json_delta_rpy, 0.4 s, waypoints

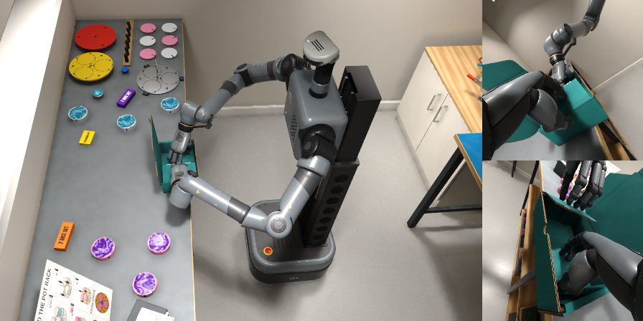R 556 -48 869, 1 0 -100, 54 84 1, 58, tips 16 8 123, 27 84 125, 6 81 124, -16 84 121. L 558 105 939, 3 -42 -91, -5 91 -42, 41, tips 17 -18 123, 26 -74 124, 6 -76 124, -15 -76 121. Base. Camera 524 1169 2408, -11 -61 -79, -99 11 5

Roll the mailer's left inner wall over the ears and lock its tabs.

{"right": {"position": {"x": -0.8, "y": -2.6, "z": -17.3}, "rotation": {"roll": -0.1, "pitch": 0.6, "yaw": 0.3}, "grip": 0.45, "thumb": {"thumb_x": 1.0, "thumb_y": 5.6, "thumb_z": 0.0}, "index": {"index_x": 0.0, "index_y": -2.4, "index_z": 0.0}, "middle": {"middle_x": 0.0, "middle_y": 0.1, "middle_z": 0.0}, "ring": {"ring_x": 0.0, "ring_y": 0.2, "ring_z": 0.0}}, "left": {"position": {"x": 12.3, "y": -14.1, "z": -32.7}, "rotation": {"roll": 18.1, "pitch": 1.2, "yaw": 0.0}, "grip": 0.44, "thumb": {"thumb_x": 0.1, "thumb_y": 0.5, "thumb_z": -0.2}, "index": {"index_x": 0.0, "index_y": -3.0, "index_z": 1.0}, "middle": {"middle_x": 0.0, "middle_y": -0.3, "middle_z": 0.0}, "ring": {"ring_x": -0.5, "ring_y": -0.6, "ring_z": 0.0}}}
